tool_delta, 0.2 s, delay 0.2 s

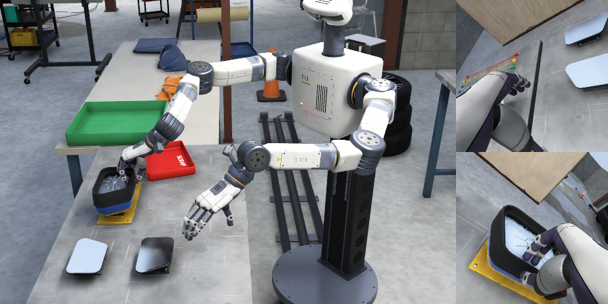R -328 849 1482, -16 99 1, -99 -16 1, 15, tips 15 32 125, 24 62 126, 6 62 125, -10 40 66, -21 39 60. L -65 793 1126, -9 99 -5, 88 11 46, 96, tips 15 16 121, 21 -110 122, 4 -110 123, -13 -111 119, -28 -108 100. Base. Camera 975, -1 45 89, 100 2 0

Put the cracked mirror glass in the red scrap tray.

R500500500500500500485t500509500i499489500m500492500r500500501l501500500 L500500500t500501499i500500500m500500500r500500500l500499500 B500500500
